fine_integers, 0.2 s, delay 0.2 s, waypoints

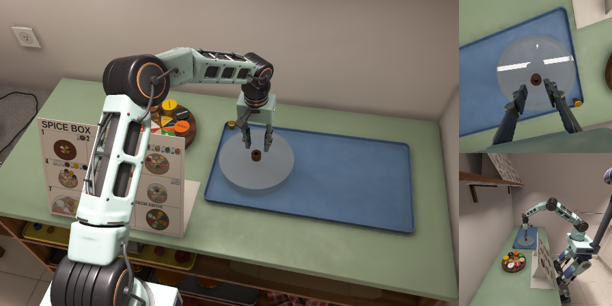R 599 -180 109, 1 -1 -100, 6 100 -1, 44. Base. Camera -153 -316 1043, 59 18 -79, 22 -97 -6
59875,-18039,10942,902,31343,-232,4391,0,0,0

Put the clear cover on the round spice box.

59845,-18037,10945,901,31339,-206,4391,21,308,2
